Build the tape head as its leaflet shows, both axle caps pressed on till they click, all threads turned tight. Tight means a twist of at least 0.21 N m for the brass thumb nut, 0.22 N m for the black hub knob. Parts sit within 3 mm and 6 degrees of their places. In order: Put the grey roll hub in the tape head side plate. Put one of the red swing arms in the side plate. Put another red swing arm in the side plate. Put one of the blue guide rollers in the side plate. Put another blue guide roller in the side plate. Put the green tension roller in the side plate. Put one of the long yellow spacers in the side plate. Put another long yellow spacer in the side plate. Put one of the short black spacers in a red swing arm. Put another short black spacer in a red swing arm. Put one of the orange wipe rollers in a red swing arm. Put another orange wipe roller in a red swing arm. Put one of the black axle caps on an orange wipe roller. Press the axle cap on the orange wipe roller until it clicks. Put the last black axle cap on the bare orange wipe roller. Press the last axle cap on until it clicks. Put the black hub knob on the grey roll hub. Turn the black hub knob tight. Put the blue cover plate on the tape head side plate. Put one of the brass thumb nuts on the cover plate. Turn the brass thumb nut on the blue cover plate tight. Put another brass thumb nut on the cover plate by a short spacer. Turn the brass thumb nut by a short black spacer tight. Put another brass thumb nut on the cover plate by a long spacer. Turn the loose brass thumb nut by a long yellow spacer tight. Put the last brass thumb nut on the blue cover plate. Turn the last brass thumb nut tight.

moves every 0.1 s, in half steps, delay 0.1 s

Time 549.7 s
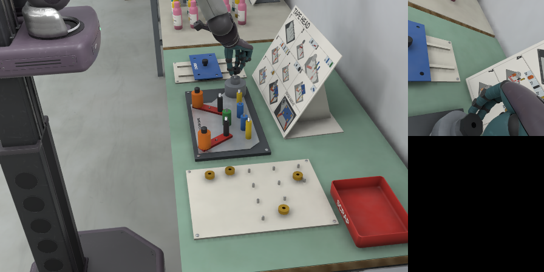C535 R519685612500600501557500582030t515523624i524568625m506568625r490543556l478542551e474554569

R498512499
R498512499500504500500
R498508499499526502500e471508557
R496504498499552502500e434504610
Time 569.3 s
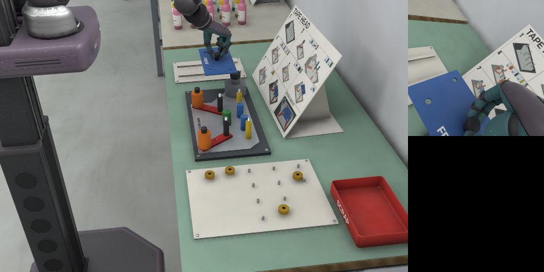C535 R504672613500600500584500554016t515531624i524562625m506562625r490542556l478542551e445541594

R528492360e564484423
R528498360500502500500
R528504360
R527510362
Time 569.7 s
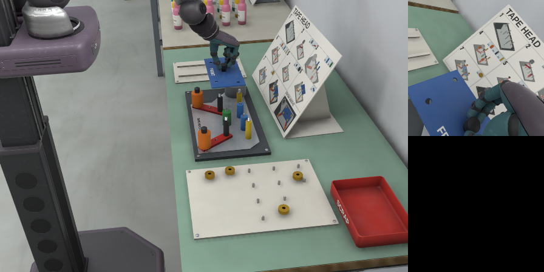C535 R509671590500600500584500554016t515531624i524562625m506562625r490542556l478542551e456538581

R526520371
R521530384
R516538411e550544461
R511542438
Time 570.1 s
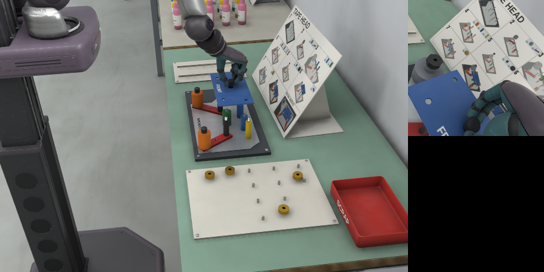C535 R514675569500600500585500553016t515531624i524562625m506562625r490542556l478542551e466540569

R505534466
R501524485
hold
Rt501518494
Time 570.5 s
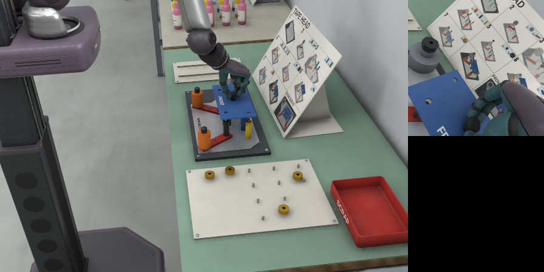C535 R515681563500600500585500553016t515531624i524562625m506562625r490542556l478542551e472547566

hold
hold
R498500499503500499500
R500502500504500500500
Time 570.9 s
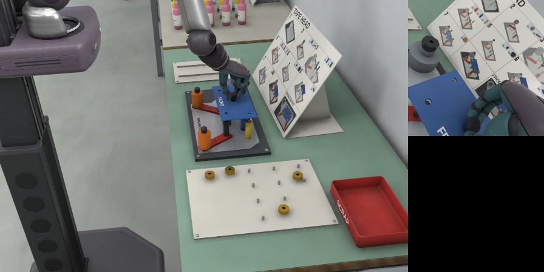C535 R515682563500600500585500553016t514531624i524562625m506562625r490542556l478542551e472548566

R501504498
R501506498
R498506499
R496508498
